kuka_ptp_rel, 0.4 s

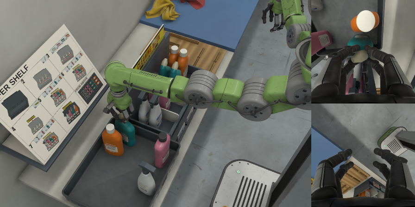R joints 64 -28 80 56 127 139 -71, 250 -538 211, 0 0 -100, -70 71 0, 50, tips 19 -33 146, 18 33 147, -18 33 147, -18 -33 146. L joints 4 42 27 19 146 107 -46, 667 237 175, 0 0 -100, 99 -14 0, 7, tips 18 9 147, 18 -15 147, -18 -12 147, -18 14 147. Torso joints 839. Base. Camera 200 914 1311, 26 -55 -79, -91 -42 0

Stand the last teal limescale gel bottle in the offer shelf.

R: GRIP(50.1)
L: GRIP(0.0)
L: SET_thumb({thumb_x 0.0, thumb_y 0.2, thumb_z -0.6})
L: SET_index({index_x 0.0, index_y 5.6, index_z 0.1})
L: SET_middle({middle_x 0.0, middle_y 5.1, middle_z -0.5})
L: SET_ring({ring_x 0.0, ring_y -6.7, ring_z 0.1})
